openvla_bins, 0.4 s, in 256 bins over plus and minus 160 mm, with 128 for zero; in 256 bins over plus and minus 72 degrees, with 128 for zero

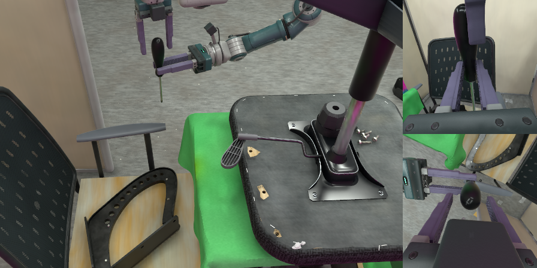R -117 -229 1065, -1 69 72, -92 28 -29, 60. L -113 -180 1100, -92 28 -28, -40 -67 63, 21. Camera 1623, 2 -69 -72

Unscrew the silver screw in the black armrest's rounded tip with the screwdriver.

131 132 123 128 128 128 64 128 128 128 128 128 128 0
